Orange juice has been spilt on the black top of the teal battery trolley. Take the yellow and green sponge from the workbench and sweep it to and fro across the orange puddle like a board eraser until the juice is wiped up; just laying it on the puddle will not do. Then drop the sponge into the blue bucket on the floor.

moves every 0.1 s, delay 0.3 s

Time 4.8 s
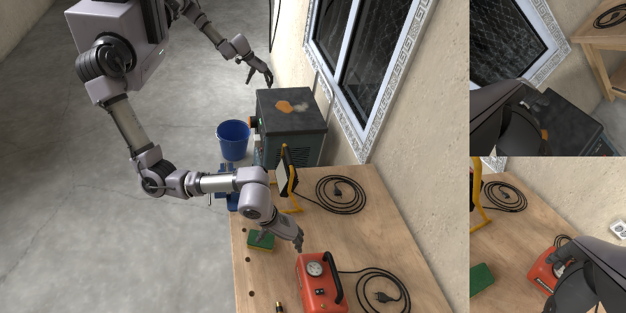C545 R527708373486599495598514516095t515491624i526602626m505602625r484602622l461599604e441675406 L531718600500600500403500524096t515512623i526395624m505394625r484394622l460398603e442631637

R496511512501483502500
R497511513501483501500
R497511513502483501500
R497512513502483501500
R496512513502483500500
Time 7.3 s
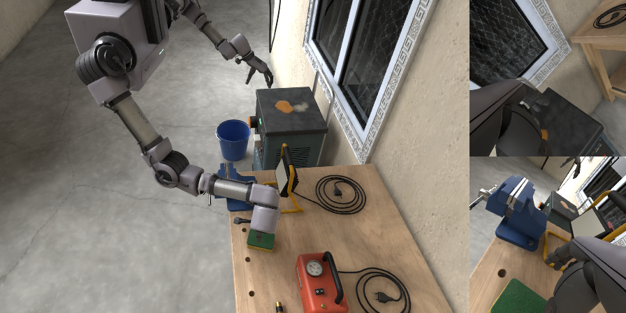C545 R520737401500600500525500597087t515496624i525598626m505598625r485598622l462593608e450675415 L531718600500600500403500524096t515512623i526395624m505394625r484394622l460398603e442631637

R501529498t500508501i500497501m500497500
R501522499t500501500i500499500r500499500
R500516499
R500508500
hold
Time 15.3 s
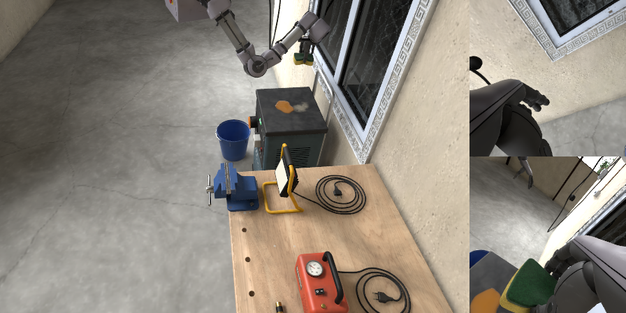C545 R588698622497600509497491600040t515516625i523571626m505571626r487567622l468564609e521678570 L489718789500600500407500463096t515512623i526395624m505394625r484394622l460398603e395631767

R493550496499502499500
R494551495498502499500
R494552495498501499500
R495552496497501498500
R495551497497500498500
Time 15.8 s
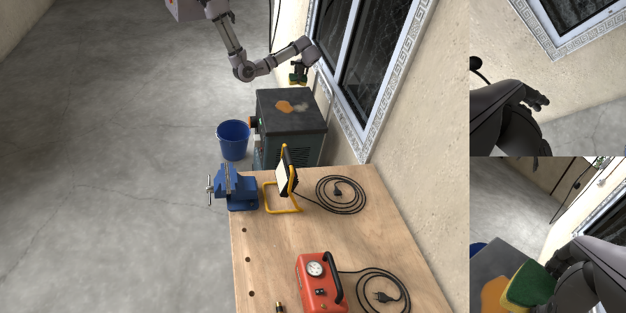C545 R585727620498600508501492600040t515516625i523571626m505571626r487567622l468564609e510684573 L489718789500600500407500463096t515512623i526395624m505394625r484394622l460398603e395631767

R494551498497499499500
R494550498497499499500
R493549498497499500500
R493544499498499500500
R495535500498499499500
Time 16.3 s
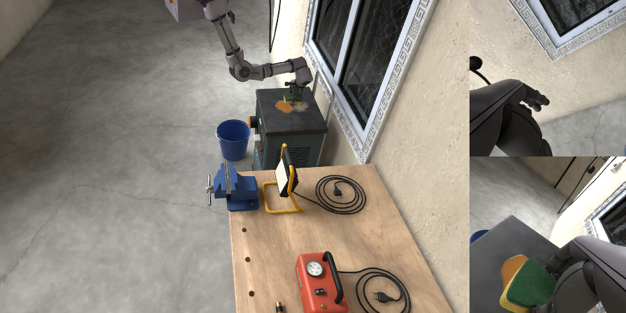C545 R582756618500600503500497600040t515516625i523571626m505571626r487567622l468564609e509686581 L489718789500600500407500463096t515512623i526395624m505394625r484394622l460398603e395631767

R496524499
R496517500
R499508500
R500503500
hold
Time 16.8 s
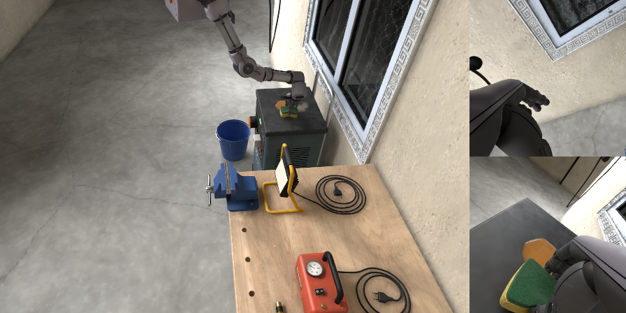C545 R579773617500600500499500600040t515516625i523571626m505571626r487567622l468564609e513685587 L489718789500600500407500463096t515512623i526395624m505394625r484394622l460398603e395631767

hold
R500501502
R500501517
R501502534
R502501547
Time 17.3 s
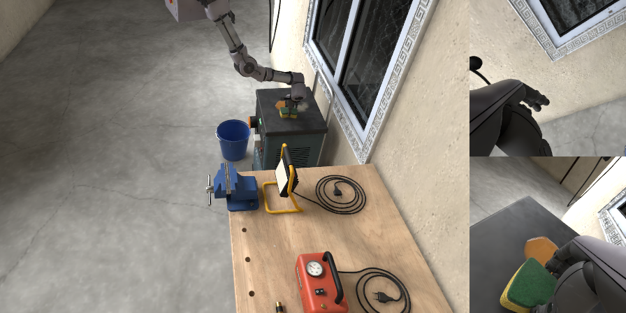C545 R579775618500600500499500600040t516516625i523571625m505571626r487567622l468564609e514685588 L489718789500600500407500463096t515512623i526395624m505394625r484394622l460398603e395631767

R502500551
R502501553
R502501553
R502500550
R501500539
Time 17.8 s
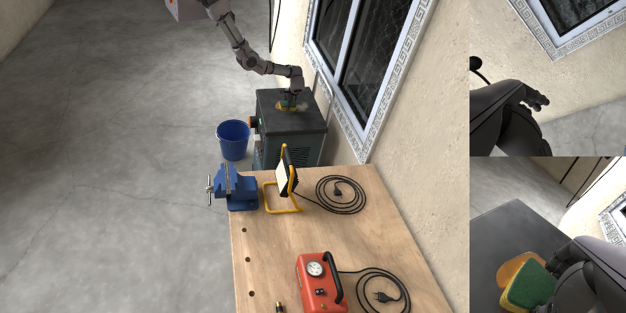C545 R580775638500600500499500600040t516515625i523571625m505570626r487567622l468564609e517683600 L489718788500600500407500463096t515512623i526395624m505394625r484394622l460398603e395631767

R499501506
R498501474
R496502452r500498499
R497502446
R497502445m500498499r500498499
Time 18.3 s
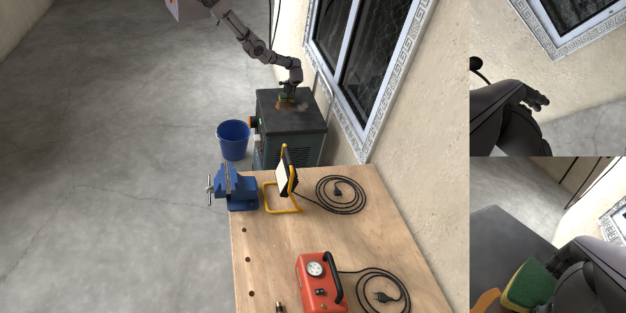C545 R581775651500600500499500600040t516516625i523571625m505571626r487567622l468564609e522678612 L489718789500600500407500463096t515512623i526395624m505394625r484394622l460398603e395631767

R496501447r500498499
R491502449r500499499
R486502457
R485502491r500499500
R486502524r500499500
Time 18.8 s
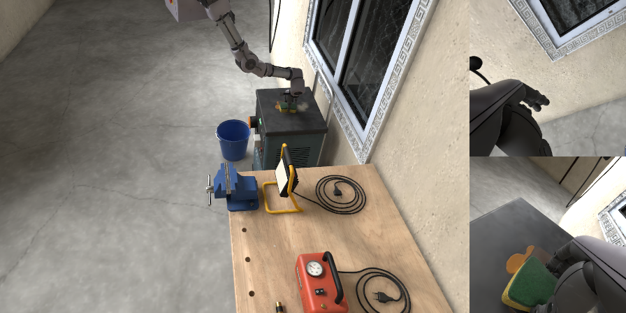C545 R579775627501600500499500600040t516516625i523571625m505571626r487568622l468564609e515684596 L489718789500600500407500463096t515512623i526395624m505394625r484394622l460398603e395631767

R492502545
R498501552
R501501553
R500501552
R495500549
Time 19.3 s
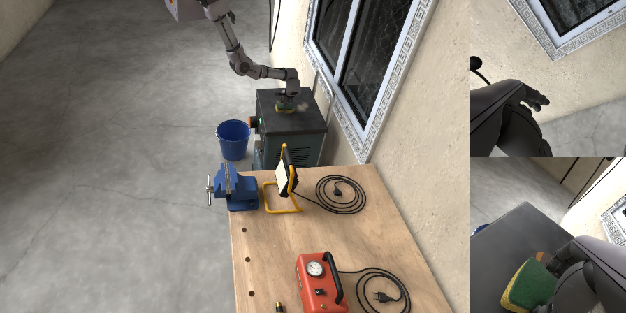C545 R574776633500600500499500600040t515515625i523570625m505570625r487569622l468565609e509687595 L489718788500600500407500463096t515512623i526395624m505394625r484394622l460398603e395631767

R490500541
R486501508
R485502474
R488503452
R493502446r500499499
